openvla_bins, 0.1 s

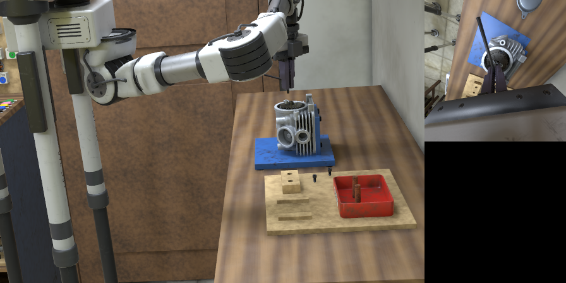R 193 -147 1806, 8 94 32, 82 -24 52, 4. Base. Camera 657, -8 -94 -32

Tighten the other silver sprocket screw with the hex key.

127 128 128 125 89 115 0 128 128 128
